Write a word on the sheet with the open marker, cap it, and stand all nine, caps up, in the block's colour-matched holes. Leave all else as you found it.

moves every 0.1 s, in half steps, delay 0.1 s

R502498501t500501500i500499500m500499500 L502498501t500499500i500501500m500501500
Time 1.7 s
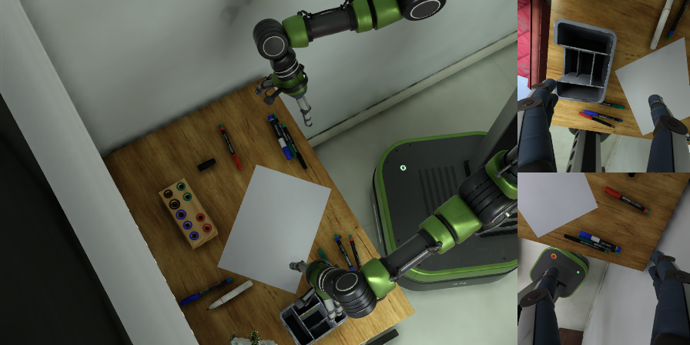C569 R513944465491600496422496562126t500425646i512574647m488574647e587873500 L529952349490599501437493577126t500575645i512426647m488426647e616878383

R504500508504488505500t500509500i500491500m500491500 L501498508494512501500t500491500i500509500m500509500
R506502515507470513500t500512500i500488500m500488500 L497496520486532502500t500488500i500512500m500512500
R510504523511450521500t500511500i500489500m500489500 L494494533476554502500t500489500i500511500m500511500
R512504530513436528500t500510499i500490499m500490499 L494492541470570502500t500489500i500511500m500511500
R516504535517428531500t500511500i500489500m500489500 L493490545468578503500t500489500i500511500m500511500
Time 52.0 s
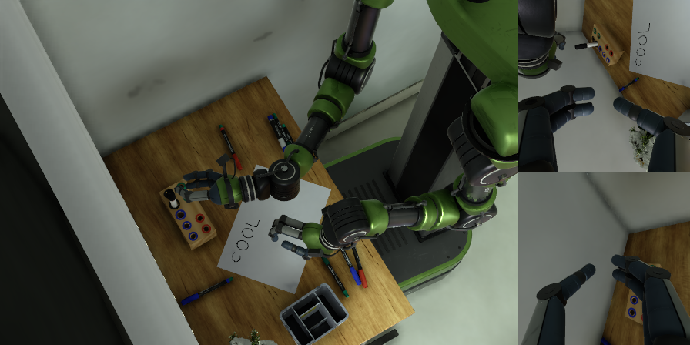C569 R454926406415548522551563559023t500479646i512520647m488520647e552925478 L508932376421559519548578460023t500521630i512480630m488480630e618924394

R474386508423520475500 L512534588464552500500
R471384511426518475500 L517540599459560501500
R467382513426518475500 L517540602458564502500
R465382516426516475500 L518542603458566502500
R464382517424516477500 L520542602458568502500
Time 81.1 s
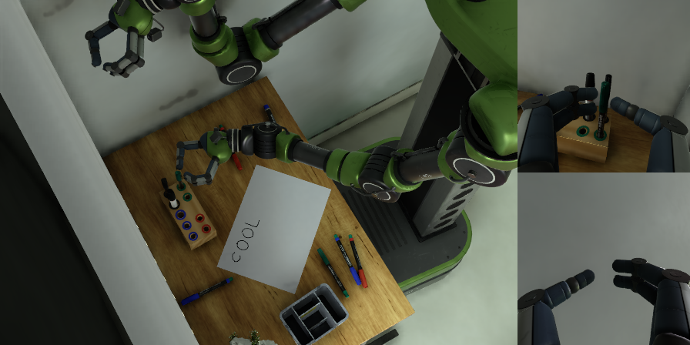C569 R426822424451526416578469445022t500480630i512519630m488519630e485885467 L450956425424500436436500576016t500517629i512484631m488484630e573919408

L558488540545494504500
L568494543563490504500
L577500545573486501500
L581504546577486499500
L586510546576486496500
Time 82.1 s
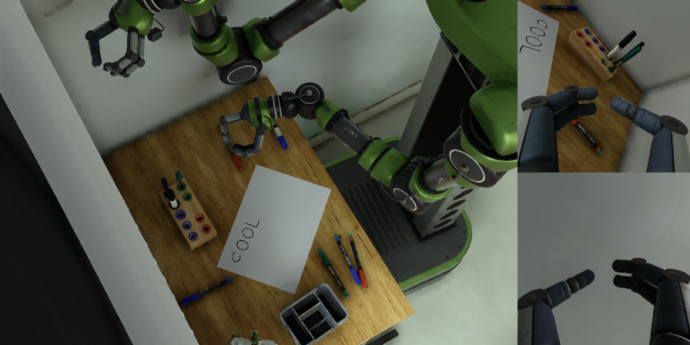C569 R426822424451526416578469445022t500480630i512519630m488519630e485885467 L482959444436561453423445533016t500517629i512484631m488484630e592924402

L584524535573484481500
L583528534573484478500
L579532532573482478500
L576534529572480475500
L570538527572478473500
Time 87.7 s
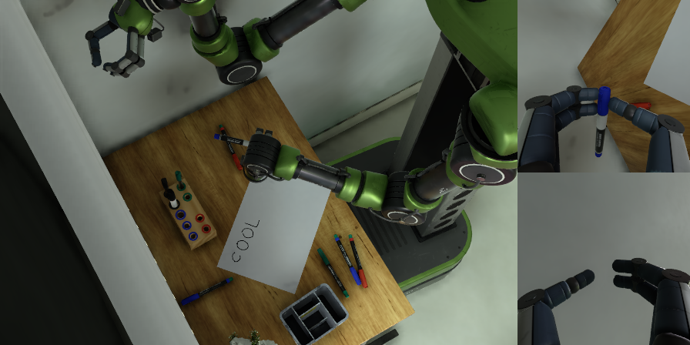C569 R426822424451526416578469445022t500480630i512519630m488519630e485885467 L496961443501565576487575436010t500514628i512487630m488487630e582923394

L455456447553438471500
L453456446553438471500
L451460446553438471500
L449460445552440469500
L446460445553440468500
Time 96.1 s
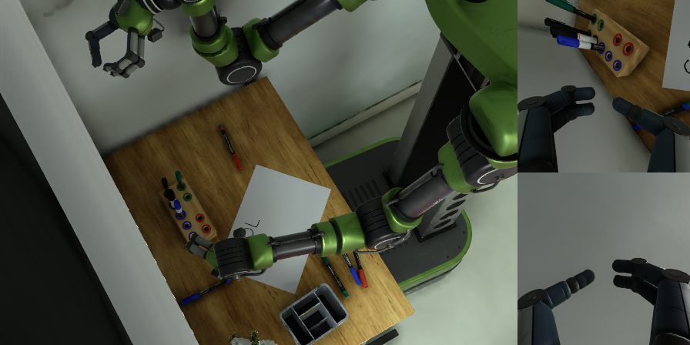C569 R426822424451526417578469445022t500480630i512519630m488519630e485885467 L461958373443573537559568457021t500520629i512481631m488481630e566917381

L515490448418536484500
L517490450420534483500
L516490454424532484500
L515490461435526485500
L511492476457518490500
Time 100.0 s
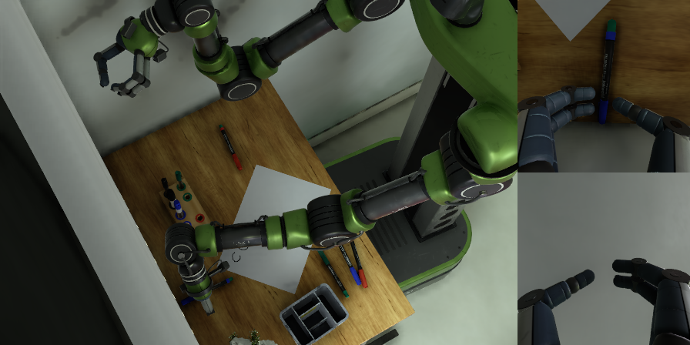C569 R426842424451526417578469445022t500480630i512519630m488519630e485905467 L460986355499600500545500411021t500520629i512481631m488481630e539920382

L503514500500500500500
hold
hold
hold
hold
Lt500495500i500505500m500504500
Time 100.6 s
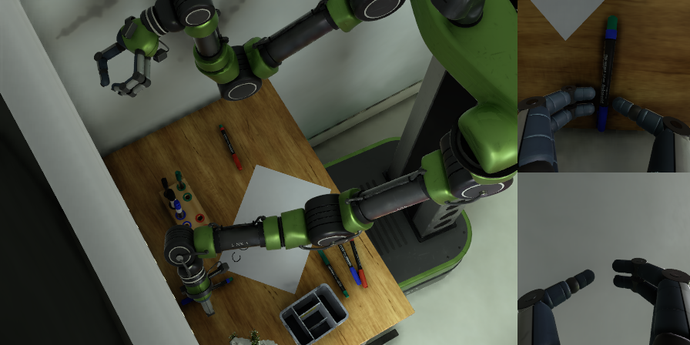C569 R426842424451526416578469445022t500480630i512519630m488519630e485905467 L460988355500600500545500411021t500520629i512481631m488481630e538918381

hold
Li500505500m500504500
Lt500495500i500505500m500504500
Lt500495500i500505500m500504500
Li500505500m500504500
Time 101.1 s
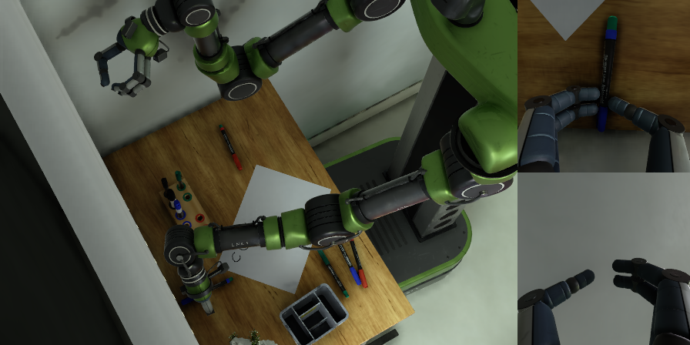C569 R426842424451526417578469445022t500480630i512519630m488519630e485905467 L460988355500600500545500411008t500513629i512488631m488487630e538919381

Lt500500501i500505500m500502500
Lt500499499i500501499m500501499
Lt500496497i500502498m500503498
Lt500492495i500503497m500504498
Lt500493496
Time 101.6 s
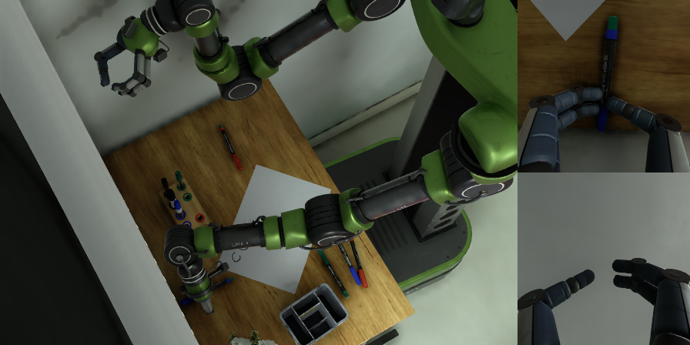C569 R426842424451526416578469445022t500480630i512519630m488519630e485905467 L460988355500600500545500411006t500512629i512490631m488488630e538918381

Li500505498m500505498
Lm500506497
hold
Li500505497
hold
L503492500
L503478500
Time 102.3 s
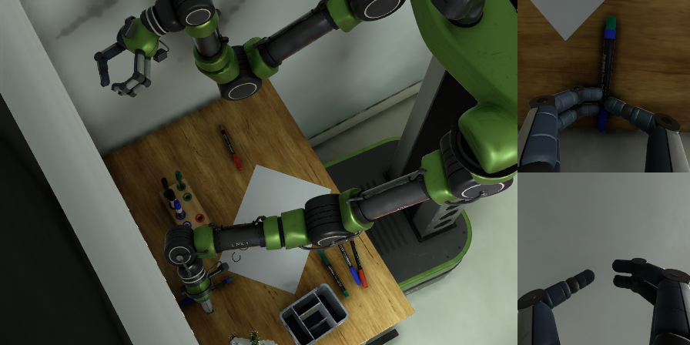C569 R426842424451526416578469445022t500480630i512519630m488519630e485905467 L460988355500600500545500411004t500510628i512490631m488488631e538919381

L503464502499500502500
L504452511496502505500
L507444531491504515500
L513438558483510528500t500496499m500507496
L516434586478514541500
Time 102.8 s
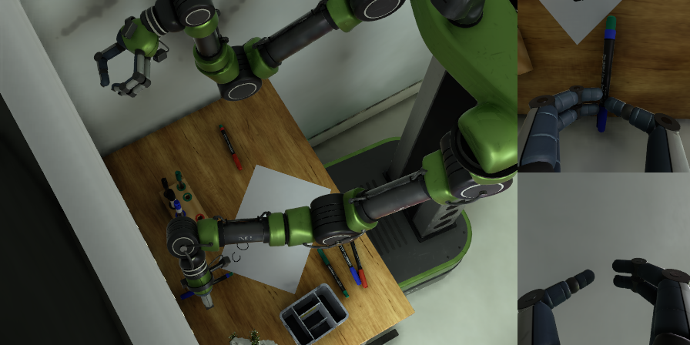C569 R426842424451526416578469445022t500480630i512519630m488519630e485905467 L461980358495600497543499410004t500510628i512490631m488488631e541922383

L517432605477518553500
L515434614479520557500
L514436615482524559500
L511440613484526559500
L511444610487528559500
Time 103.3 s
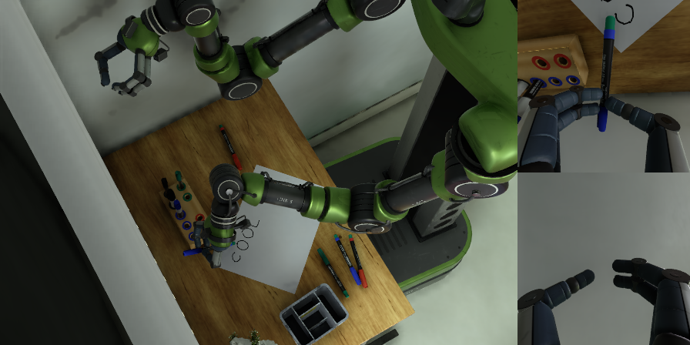C569 R426842424451526416578469445022t500480630i512519630m488519630e485905467 L463964382452586485528499404004t500510629i512490631m488488631e567938395

L511450597489526553500
L510460579492522542500
L508474552496514528500
L505488526499508514500
hold
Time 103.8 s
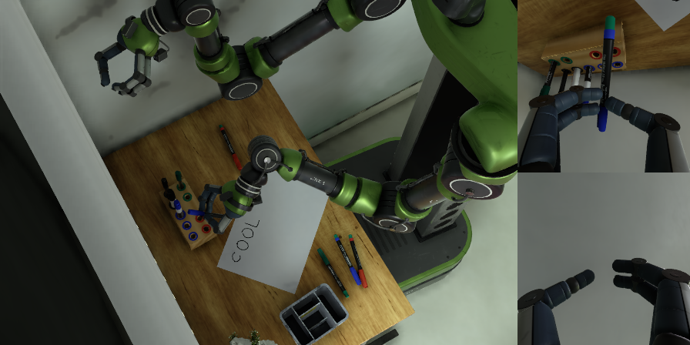C569 R426842424451526416578469445022t500480630i512519630m488519630e485905467 L464956398428569489515500401004t500510629i512490631m488488631e580942397

hold
L503498500502500501500
hold
hold
hold
hold
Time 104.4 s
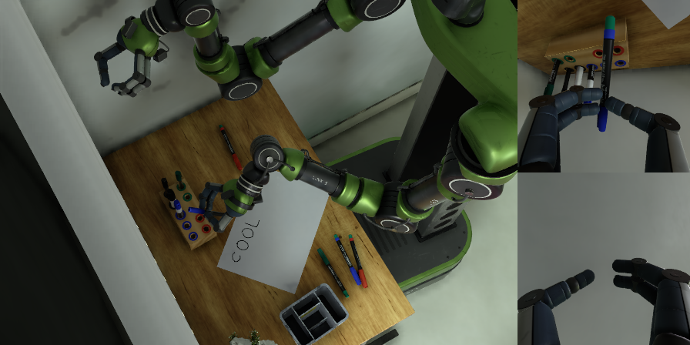C569 R426842424451526416578469445022t500480630i512519630m488519630e485905467 L464956398427567490514501401004t500510629i512490631m488488631e581943397

hold
L493490499497500510500
L484480498494500523500
L471468498491500544500
L462456493487500559500
L456452491486502570500
L456454491487506576500m500507495
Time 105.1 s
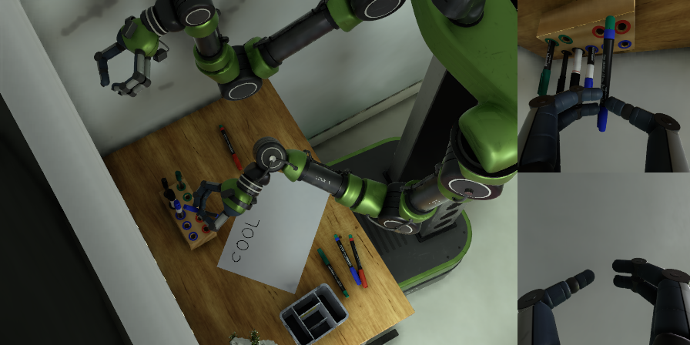C569 R426842424451526416578469445022t500480630i512519630m488519630e485905467 L458950397412546487515499401004t500510629i512490631m488488631e585944396

L462470493489512573500
L474494495490516561500
L487520497495514539500
L496538499
L500542500
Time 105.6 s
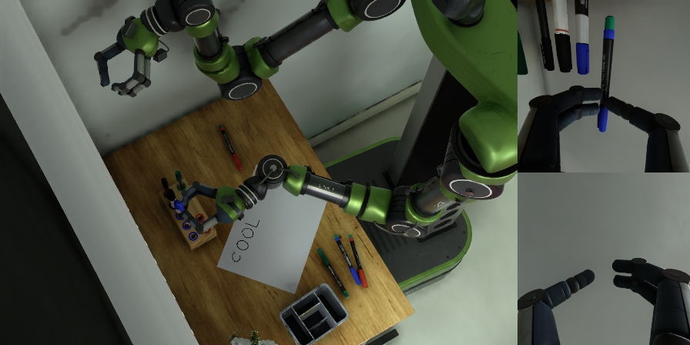C569 R426842424451526417578469445022t500480630i512519630m488519630e485905467 L450946396400503493507497400004t500510629i512490631m488488631e588944394

L503540500
L503526500
hold
hold
hold
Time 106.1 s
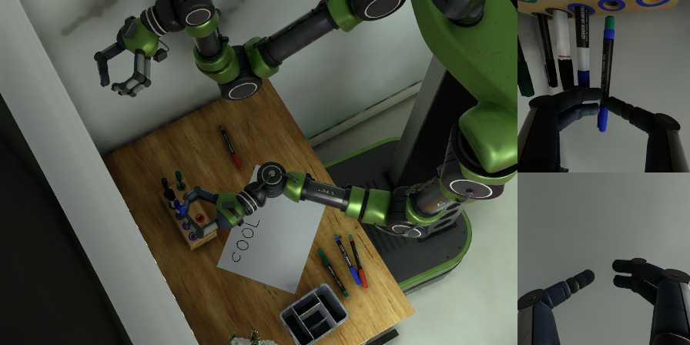C569 R426842424451526416578469445022t500480630i512519630m488519630e485905467 L450953396400502493507497400004t500510629i512490631m488488631e588944394

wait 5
L503502500
L504508501499500502500
L504510501
L502508501
L503508500
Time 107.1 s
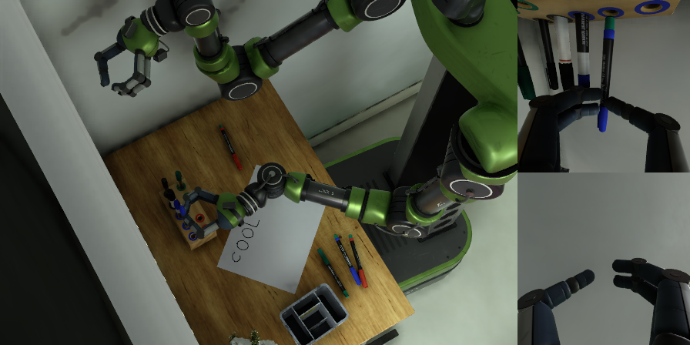C569 R426842424451526416578469445022t500480630i512519630m488519630e485905467 L450954397400501493507497400004t500510629i512490631m488488631e588944394

L503508500
L503506500
Lt500496499m500507495
hold
hold
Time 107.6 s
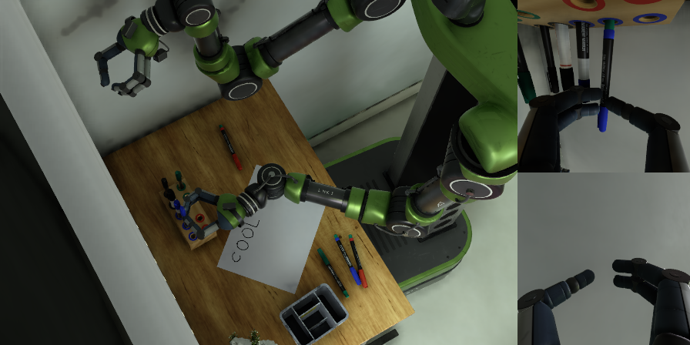C569 R426842424451526416578469445022t500480630i512519630m488519630e485905467 L450955397400501493507497400005t500511629i512490631m488488630e588944394

L503512500
L503526500
L503538500
L501540498
L501536498
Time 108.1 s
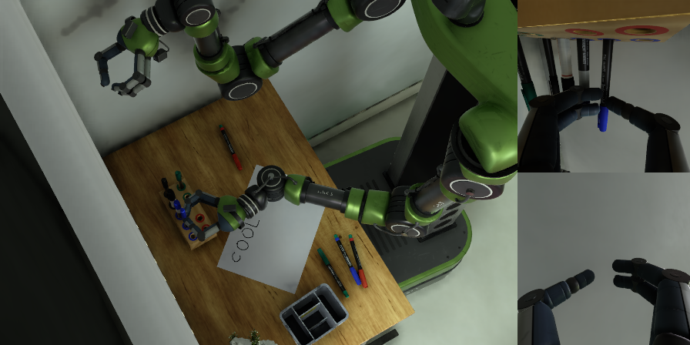C569 R426842424451526417578469445022t500480630i512519630m488519630e485905467 L450961397400501493507497400005t500511630i512490630m488488630e587944395

L501526498
L503514500
hold
hold
hold
Lt500497498i500502499m500504497
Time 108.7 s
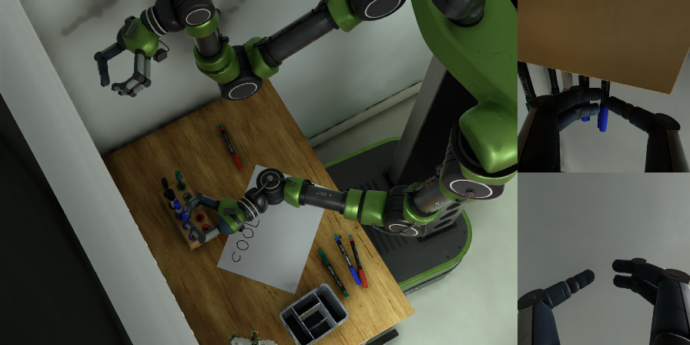C569 R426842424451526416578469445022t500480630i512519630m488519630e485905467 L450964397400501493507497400005t500511630i512490630m488488630e586944395

Lt500500499i500501500m500501500
Lt500502500i500498500m500498500
Lt500503500i500497500m500497500
Lt500504500i500495500m500496500
Lt500505500
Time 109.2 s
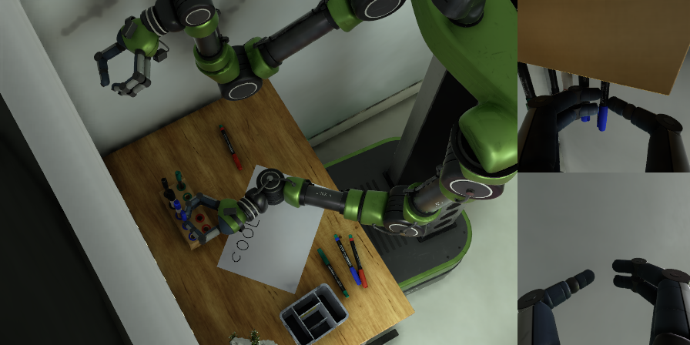C569 R426842424451526416578469445022t500480630i512519630m488519630e485905467 L450965396400501493507497400011t500514630i512487630m488486630e586944395

Li500497500
Lt500502500
Li500499500
hold
hold
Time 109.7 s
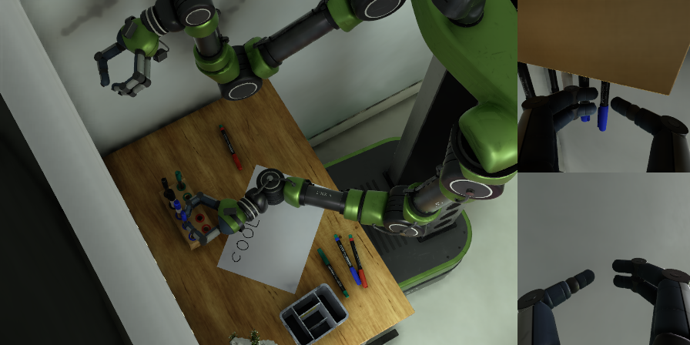C569 R426842424451526416578469445022t500480630i512519630m488519630e485905467 L451965397400501493507497400016t500518630i512484631m488484631e586944395

hold
hold
hold
R503496500
R503488500e500490500 L502488501e496490502
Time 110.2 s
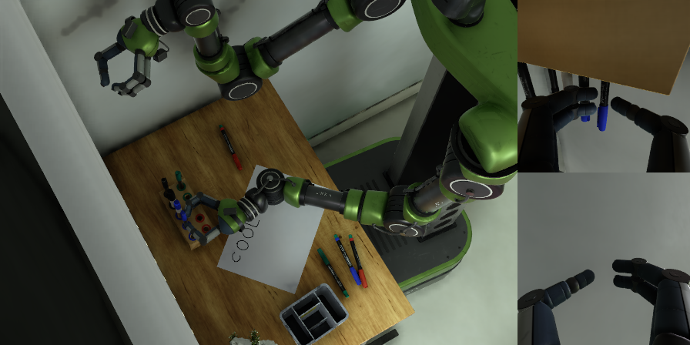C569 R426842424451526416578469445022t500480630i512519630m488519630e485905467 L450965397400501493507497400016t500518630i512484631m488484631e586944395

R503474500e500476500 L502474501e496474502
R503456500e500458500 L502456501e497458500
R506442499e497444498 L503442500e498450499
R506436499e495440496 L503436500e500448500
R504438498e495440496 L501438498e500448500
